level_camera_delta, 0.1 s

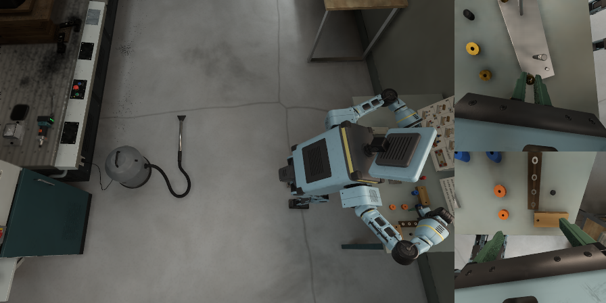R 1093 1622 153, -1 100 0, 27 0 -96, 110. L 1143 1720 606, -12 97 -22, -88 0 47, 16. Base. Camera 1793, -2 94 35, 100 2 0

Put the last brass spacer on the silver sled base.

R500500500 L500506500500500500484 B500500500
